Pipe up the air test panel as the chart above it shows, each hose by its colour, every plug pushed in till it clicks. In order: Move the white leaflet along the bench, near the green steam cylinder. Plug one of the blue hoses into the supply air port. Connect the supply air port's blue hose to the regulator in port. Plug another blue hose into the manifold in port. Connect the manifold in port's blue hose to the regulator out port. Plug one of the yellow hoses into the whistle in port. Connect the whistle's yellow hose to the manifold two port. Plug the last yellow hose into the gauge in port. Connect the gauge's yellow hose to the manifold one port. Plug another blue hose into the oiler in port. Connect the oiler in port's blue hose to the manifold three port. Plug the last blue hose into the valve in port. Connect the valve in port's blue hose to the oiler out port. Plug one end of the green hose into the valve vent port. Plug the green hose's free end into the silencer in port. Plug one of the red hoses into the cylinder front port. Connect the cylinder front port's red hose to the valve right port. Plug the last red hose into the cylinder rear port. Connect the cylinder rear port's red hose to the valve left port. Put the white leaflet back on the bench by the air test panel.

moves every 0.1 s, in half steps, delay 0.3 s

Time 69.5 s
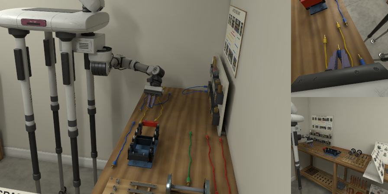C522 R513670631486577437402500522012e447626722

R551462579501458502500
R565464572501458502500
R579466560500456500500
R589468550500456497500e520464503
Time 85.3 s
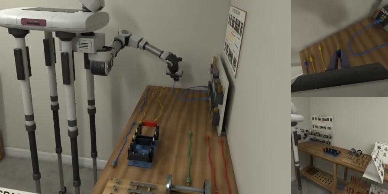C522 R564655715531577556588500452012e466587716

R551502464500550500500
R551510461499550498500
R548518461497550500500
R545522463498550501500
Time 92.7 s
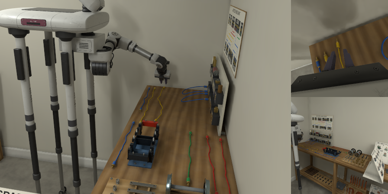C522 R540669736516582556596500472025e448590720

R504544534
R503536518
R502524506
R501514502
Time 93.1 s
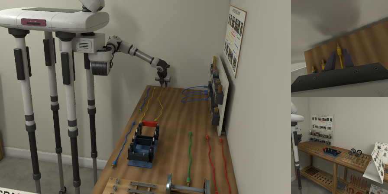C522 R541681746515582555596501472025e450597722

R500510500
hold
R500512500498500501475
hold
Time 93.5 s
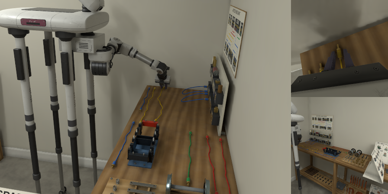C522 R541682746516582555596500472025e450599722

hold
hold
hold
hold
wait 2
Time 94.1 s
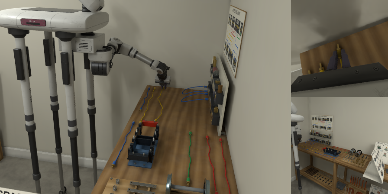C522 R542682746516582555596500472012e450599722

R498496501
R500480503
R508456501500504500500
R517438500500510500500
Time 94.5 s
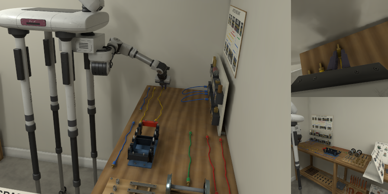C522 R541682746516582555596500472012e450599722

R539434500500520500500
R559436500500532500500
R572438501499538498500
R574436501500540497500
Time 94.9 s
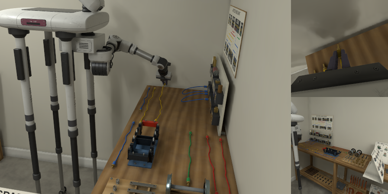C522 R546671746520582553593500464010e449593721

R574436501502542499500
R574440501500542500500
R576442500500540500500
R578444499500540500500
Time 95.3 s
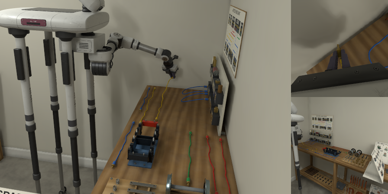C522 R561657746535582545579500439012e453590720

R581444494502542499500
R580446485502542499500
R577452467502544499500
R572460446500546500500
